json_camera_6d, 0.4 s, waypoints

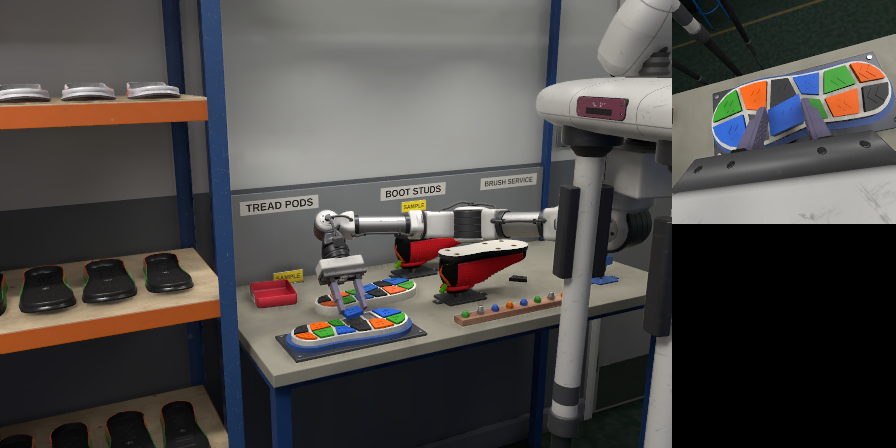R 39 192 1455, 28 84 -47, -92 10 -37, 46. Base. Camera 597, -2 -97 -23
{"arm": {"position": [0.039, 0.192, 1.455], "rotation": [0.266, -0.533, -0.803, -0.924, 0.097, -0.370], "gripper": 0.046}, "base": [0.000, 0.000, 0.000]}

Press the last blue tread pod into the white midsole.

{"arm": {"position": [0.040, 0.198, 1.458], "rotation": [0.266, -0.532, -0.804, -0.924, 0.097, -0.370], "gripper": 0.035}, "base": [0.000, 0.000, 0.000]}
